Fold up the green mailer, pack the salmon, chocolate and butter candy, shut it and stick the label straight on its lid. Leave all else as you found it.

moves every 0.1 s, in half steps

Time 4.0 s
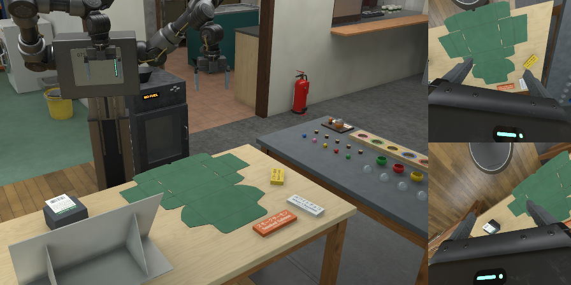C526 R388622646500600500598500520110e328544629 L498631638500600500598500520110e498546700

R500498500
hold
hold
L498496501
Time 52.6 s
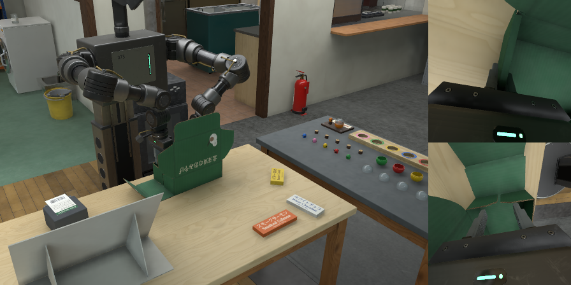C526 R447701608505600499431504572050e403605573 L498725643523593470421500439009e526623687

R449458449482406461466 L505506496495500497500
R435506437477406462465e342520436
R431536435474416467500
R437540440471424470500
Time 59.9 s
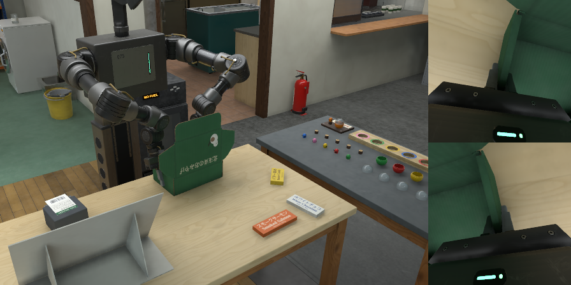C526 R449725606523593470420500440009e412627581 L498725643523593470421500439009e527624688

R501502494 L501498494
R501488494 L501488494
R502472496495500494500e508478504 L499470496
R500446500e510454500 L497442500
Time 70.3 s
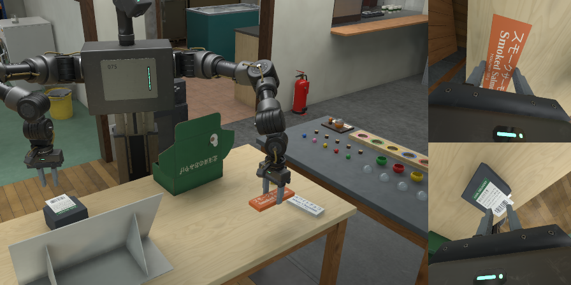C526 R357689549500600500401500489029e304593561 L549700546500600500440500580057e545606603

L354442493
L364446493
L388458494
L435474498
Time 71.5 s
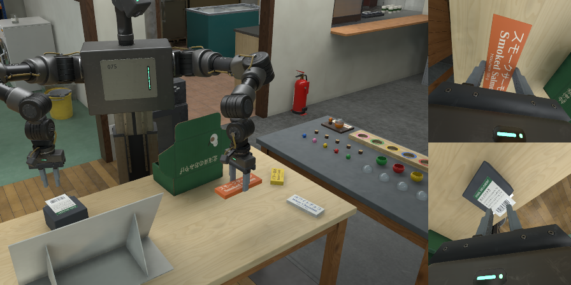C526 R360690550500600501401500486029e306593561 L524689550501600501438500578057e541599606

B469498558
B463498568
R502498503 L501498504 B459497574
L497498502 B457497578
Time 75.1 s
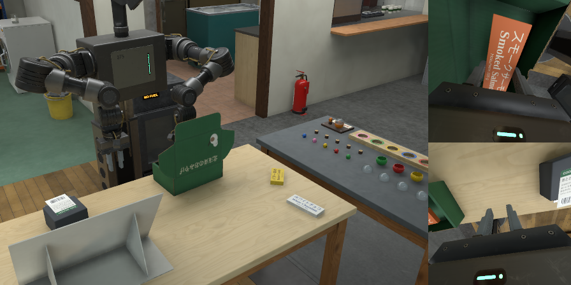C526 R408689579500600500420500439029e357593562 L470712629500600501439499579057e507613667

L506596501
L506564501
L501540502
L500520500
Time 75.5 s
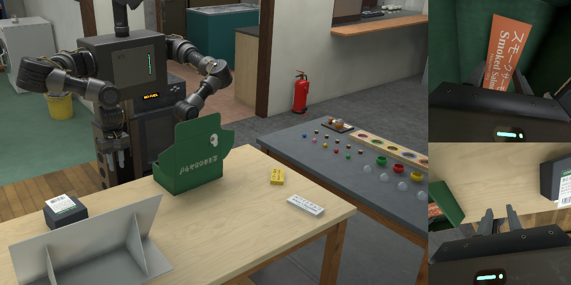C526 R408689579500600500420500439029e357593562 L471726629500600500439500579057e505624666

L501510502500500500517
L501504502
hold
hold
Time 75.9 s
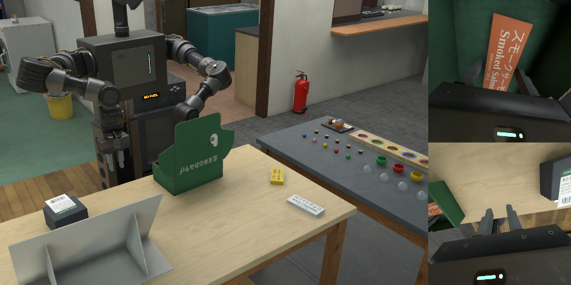C526 R408689579500600500420500439029e356593562 L471727629500600500439500579074e505625666

hold
hold
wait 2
L500492500
L498458501
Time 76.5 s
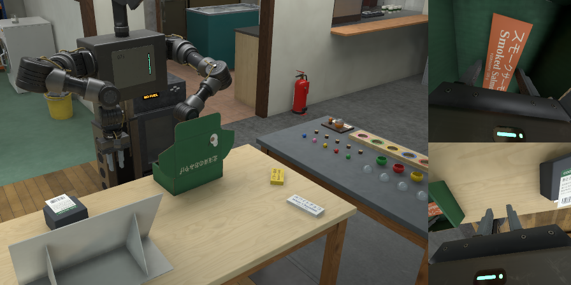C526 R408689579500600500420500439029e356593562 L471727629500600500439500579074e505624667

L500414503
L506372511
L519354524
L551370551500498500500
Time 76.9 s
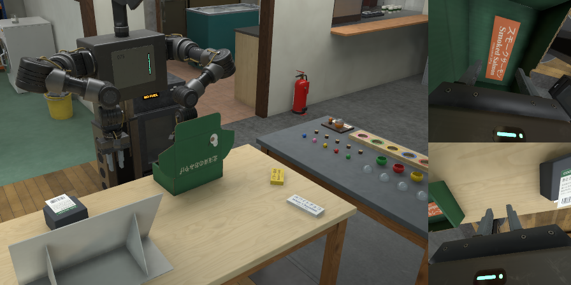C526 R408689579500600500420500439029e356593562 L472706630500600500439500579074e510610669

L586404580
L614448601501496502500
L627476611
L630492616501496502500
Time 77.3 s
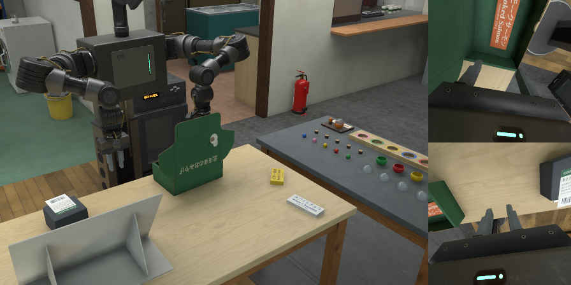C526 R408689579500600500420500439029e356593562 L491693647500600500437500578074e527599690

L628496616500496500500
L626494614
L628494613502496499500
L634494605e534496646
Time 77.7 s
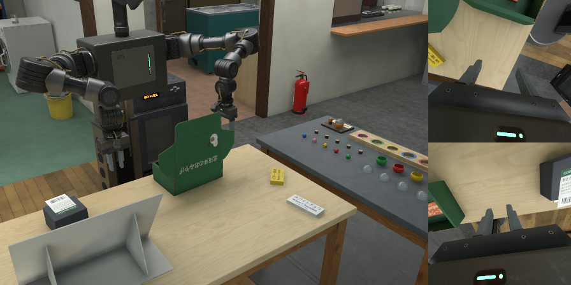C526 R408689579500600500420500439029e356593562 L516692669500600499436500576074e541599720

L641492595502496499500e520494632
L648490574e510494602
L646488555500496500500e503496572
L631488536
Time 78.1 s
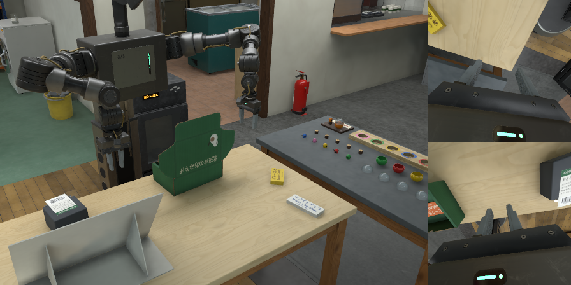C526 R408689579500600500420500439029e356593562 L543690685500600500434500575074e543598741

L605490526
L562494514
L527496504
hold
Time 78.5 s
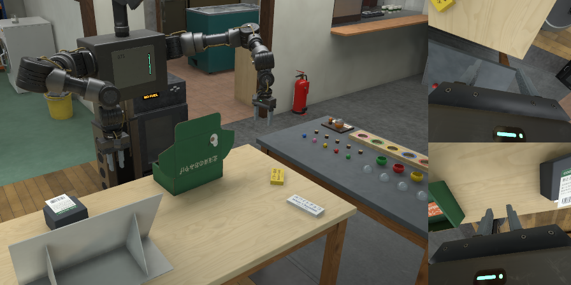C526 R408689579500600500420500439029e356593562 L558689689499600500433500574074e543598744

hold
L499500498
hold
B500500499
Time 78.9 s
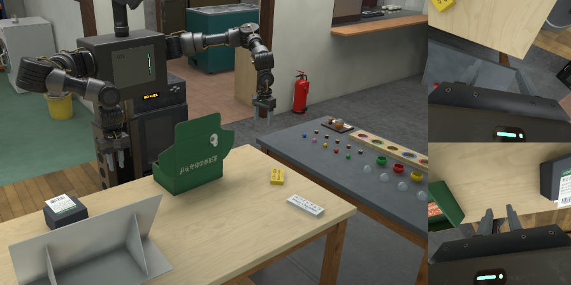C526 R408689579500600500420500439029e357593562 L558689688500600500433500575074e543598743

B504500493
B511500480
L499500496 B519499465
R499504493 B526499452
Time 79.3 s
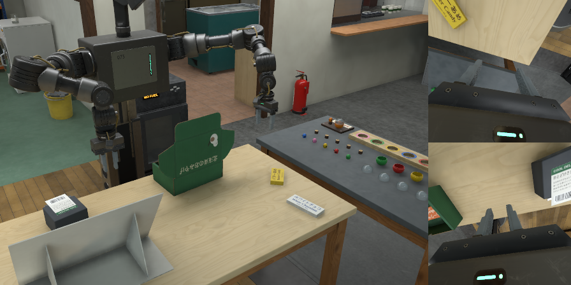C526 R402689575500600500416500445029e351593561 L559689673500600499439501579074e547598732

L500502490 B532498442
R498502497 L499500493 B537498433
R497500500 B540497427
B541497426
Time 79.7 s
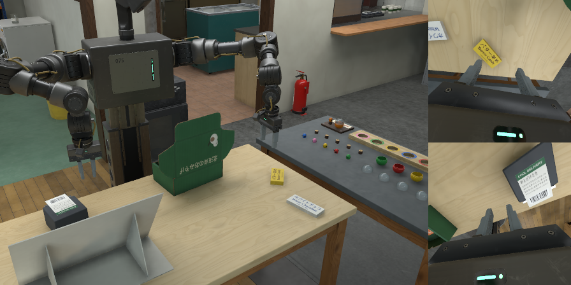C526 R383689562500600500407500463029e332593559 L557689626500600500456500590074e557598689

R497500500 B541497425
B540497429
B536498435
B531498443
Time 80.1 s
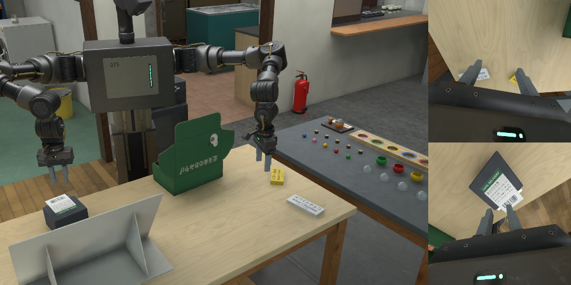C526 R363689552500600501402500483029e311593561 L546689580500600500475500597074e558598641

L501498504 B524499455
R501496504 B517499467
L502498506 B509499483
L503498508
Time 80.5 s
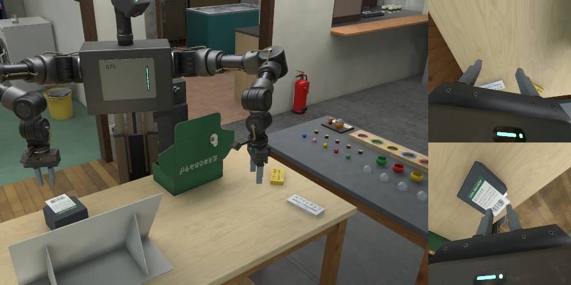C526 R354689550500600501400500491029e301593564 L538689563500600500483500599074e555598618

R505498503
hold
hold
hold
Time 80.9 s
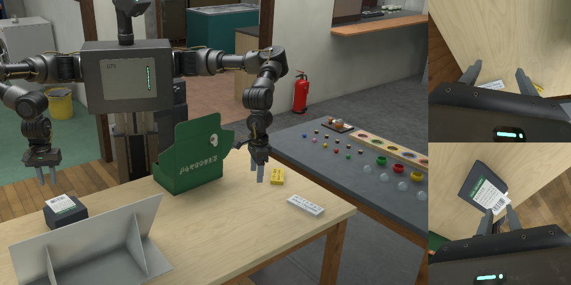C526 R354689551500600500400500491029e302593564 L539689565500600500483500598074e556598619

hold
hold
hold
L501500502
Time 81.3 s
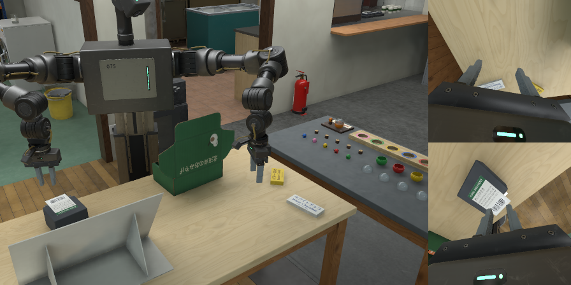C526 R354689551500600500400500491029e301593564 L539689564500600500483500599074e556598619

hold
hold
L534504504500458500500 B500500500
L570508511500416500503
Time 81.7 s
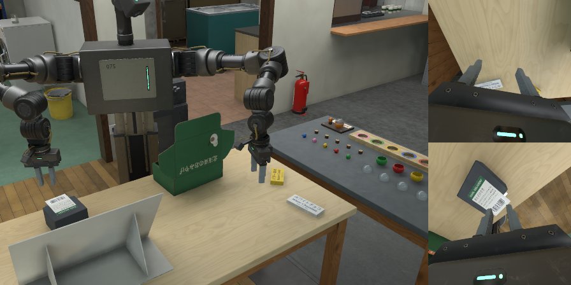C526 R354689550500600500400500491029e301593564 L542689565500600500468500595074e556598619

L595512514500388500500
L598512514500384500500
L596512515500384500500
L592510514500384500500
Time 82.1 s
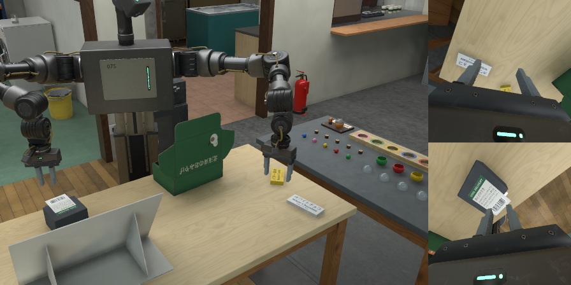C526 R354689551500600500400500491029e301593564 L561692567499600500411499546077e560603624

L595510514502384499500
L597512513502384499500
L595516514499386498503
L592524514499388498500
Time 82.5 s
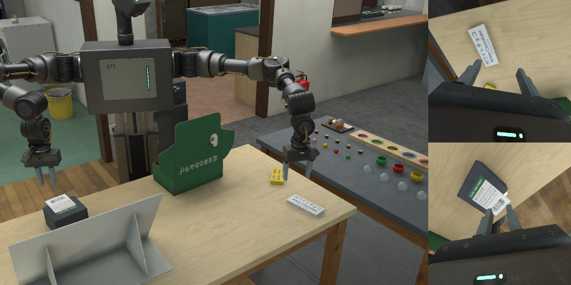C526 R354689551500600500400500491029e301593564 L579694570499600500404499470080e560608625

L584546513500400497500
L566570509502422499500
L542588505502454499500
L518586501
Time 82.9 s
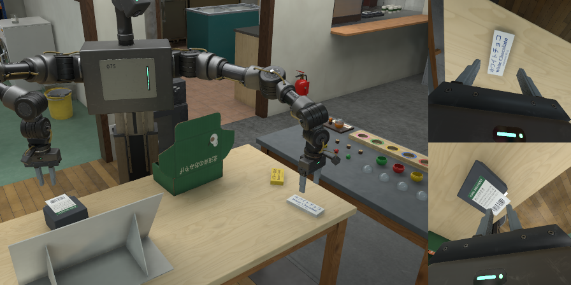C526 R354689551500600500400500491029e301593564 L591708572499600501428500431080e556617618

L504558499499498498500
hold
hold
hold
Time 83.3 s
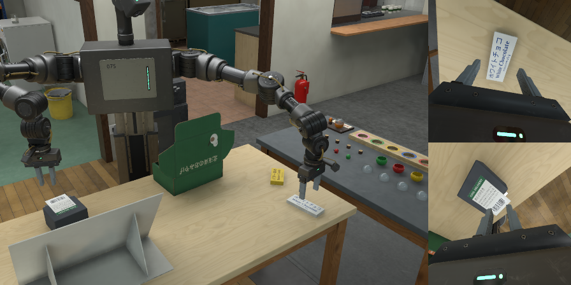C526 R354689551500600500400500491029e301593564 L591713572500600500428500431080e555622617

hold
L491522505500500500497
L485544510500502500496
L486558511500502500496
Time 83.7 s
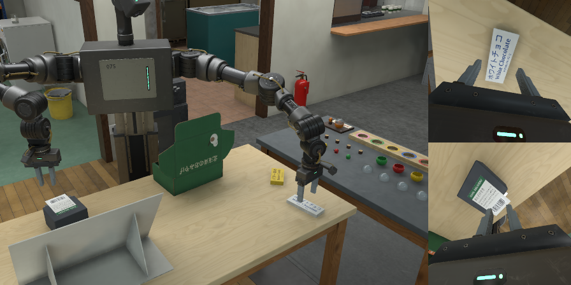C526 R354689551500600500400500491029e301593564 L589718573500600500427500431074e556624618

L495556504500500500496
L497548500500500500496
L499536498500500500496
L500524500500500500496
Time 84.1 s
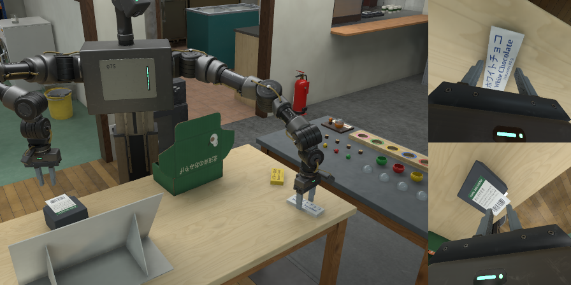C526 R354689550500600500400500491029e301593564 L588727573500600500427500431066e553630617

L501516502
L501508502
hold
hold
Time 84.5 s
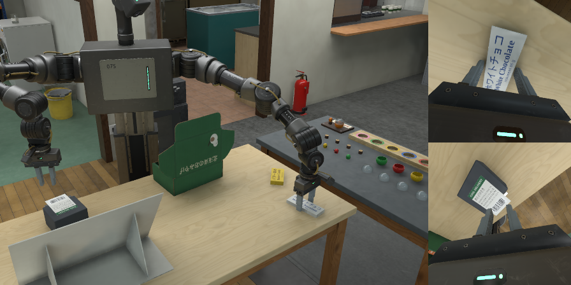C526 R354689551500600500400500491029e301593564 L589728573500600500427500431066e552632615

L499498498500500500496
hold
L500500500500500500496
hold
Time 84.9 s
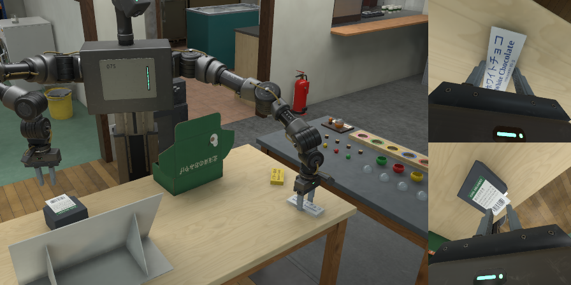C526 R354689551500600500400500491029e301593564 L589728573500600500427500431058e552632615

L500500500500500500496
hold
L500500500500500500496
hold
L498492501
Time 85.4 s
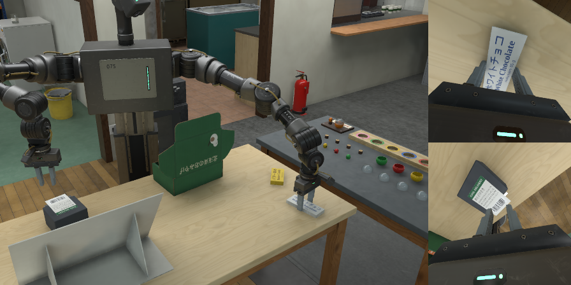C526 R354689551500600500400500491029e301593564 L589728573500600500427500431056e552632615

L498478501
L500456500
L500436500e524446524
L500418500e524438527
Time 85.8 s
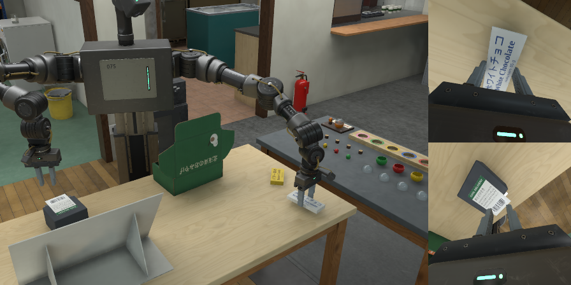C526 R354689551500600500400500491029e301593564 L589721573500600500427500431056e555626618

L500410503e521438527
L498414501e513448520
L498430501500500500500
L500452500
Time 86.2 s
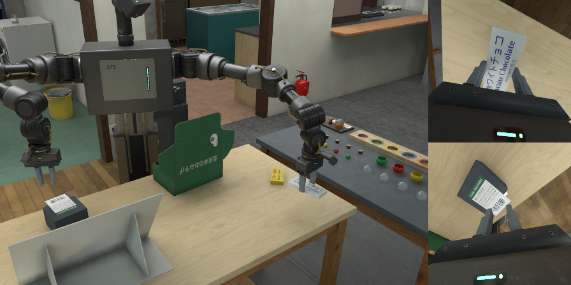C526 R354689551500600500400500491029e301593564 L589706573500600500427500431056e559616622

hold
hold
hold
L462484517
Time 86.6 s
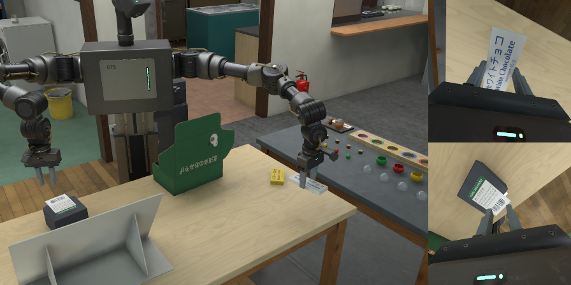C526 R354689551500600500400500491029e301593564 L589703573500600500427500431056e559614623

L425466537e538466580
L388448555e542456602
L370442565e531454590
L373446562e520458571
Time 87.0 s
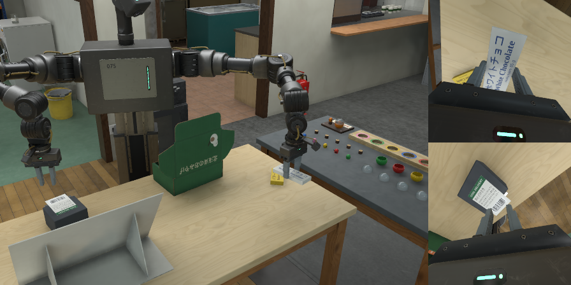C526 R354689551500600500400500491029e301593564 L571695582501600499427500431056e566607639

L391456553e509466544
L432472533e506476526
L467490516
hold
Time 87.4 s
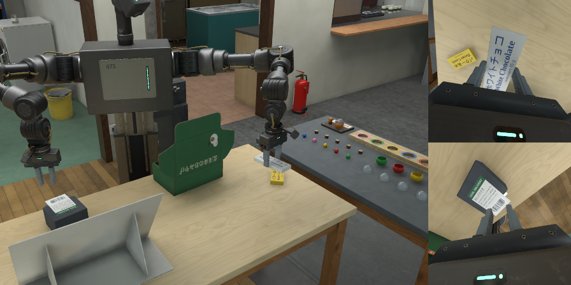C526 R354689551500600500400500491029e301593564 L556689589501600500427500431056e567603645

hold
hold
B498500503
B488500513
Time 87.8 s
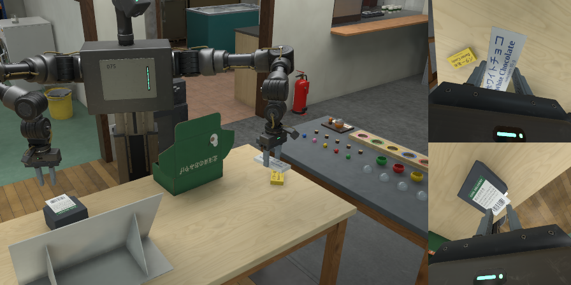C526 R354689551500600500400500491029e302593564 L556689589500600500427500431056e567602646

B473499529
R503496508 L503496510 B459498544
B448498556
R502492512 B441497561
